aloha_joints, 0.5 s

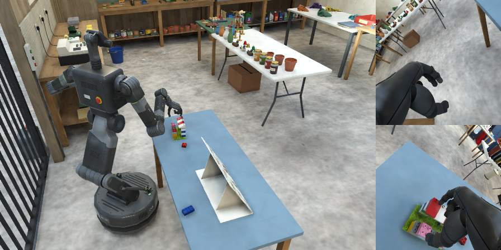R joints 5 24 -17 119 -8 -104 66, 381 -287 140, -3 4 -100, 64 -77 -5, 47, tips 15 4 123, 15 90 124, 6 43 74, -10 39 65, -21 39 59. L joints -14 60 1 119 58 -55 -1, 361 340 172, 0 0 -100, -91 42 0, 41, tips 15 -19 124, 24 -74 125, 6 -75 125, -10 -40 66, -21 -39 60. Torso joints 390. Base. Camera -1116 -1297 1260, 71 43 -56, 50 -87 -3
[-0.236, 1.045, 0.012, 2.074, 1.016, -0.963, -0.015, 0.42, 0.015, -0.019, 0.124, 0.024, -0.074, 0.125, 0.006, -0.075, 0.125, -0.010, -0.040, 0.066, -0.021, -0.039, 0.060, 0.086, 0.412, -0.292, 2.077, -0.135, -1.811, 1.160, 0.49, 0.015, 0.004, 0.123, 0.015, 0.090, 0.124, 0.006, 0.043, 0.074, -0.010, 0.039, 0.065, -0.021, 0.039, 0.059, 0.390, 0.000, 0.000, 0.000]

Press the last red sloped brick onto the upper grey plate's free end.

[-0.236, 1.045, 0.012, 2.074, 1.016, -0.963, -0.015, 0.43, 0.015, -0.019, 0.124, 0.024, -0.075, 0.125, 0.006, -0.075, 0.125, -0.010, -0.040, 0.066, -0.021, -0.039, 0.060, 0.076, 0.411, -0.294, 2.063, -0.139, -1.790, 1.166, 0.49, 0.015, 0.005, 0.123, 0.015, 0.090, 0.124, 0.006, 0.043, 0.074, -0.010, 0.040, 0.066, -0.021, 0.039, 0.059, 0.390, 0.000, 0.000, 0.000]
